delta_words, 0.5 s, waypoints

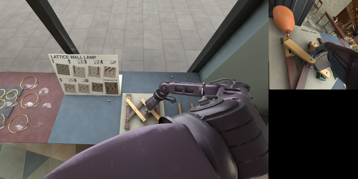R 107 694 208, 0 100 1, -78 1 -62, 19, tips 13 24 104, 20 55 105, 5 55 105, -8 34 51, -18 34 46. Base. Head -22 63. Camera 749, 0 89 45, 100 0 0

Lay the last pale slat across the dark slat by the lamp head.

R down 5 close 2t501500500i500498500m500499500r500500500l500500500
